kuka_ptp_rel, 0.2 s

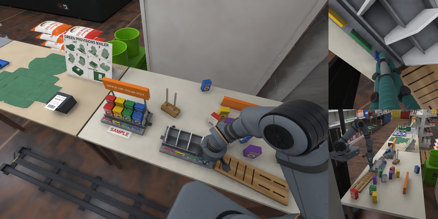R joints 53 -114 42 121 -5 20 -46, 311 158 50, 0 0 -100, 98 22 1, 10. Torso joints 791. Base. Camera 2 207 816, 50 31 -81, 52 -85 0

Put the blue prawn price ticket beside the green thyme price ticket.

PTP_REL {A1 0.07, A2 -0.09, A3 0.87, A4 -0.17, A5 0.18, A6 -0.82, A7 0.26}
GRIP(7.7)
